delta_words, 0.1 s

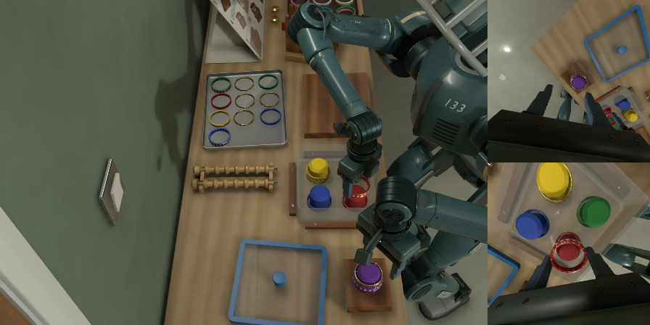R 192 1124 816, 0 100 0, 72 0 70, 64. L 188 962 513, 1 100 0, -59 0 81, 60. Base. Camera 1209, -7 78 63, 100 8 0

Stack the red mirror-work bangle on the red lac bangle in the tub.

R down 4 near 2 tipaway 0 close 4 L away 1
